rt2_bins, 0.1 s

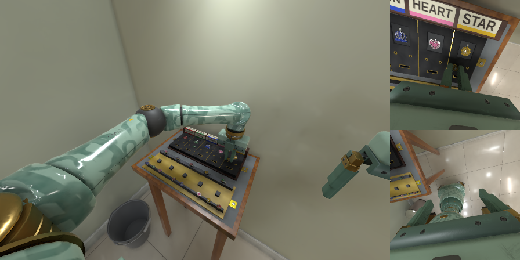R 418 -145 214, 0 0 -100, 0 -100 0, 110. L 592 138 25, 0 0 -100, -1 -100 0, 14. Base. Head 32 34. Camera 173 48 435, 70 45 -55, 54 -84 0

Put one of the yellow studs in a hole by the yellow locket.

0 128 128 128 128 128 128 0 128 128 126 128 128 128 246 128 128 128 128 128
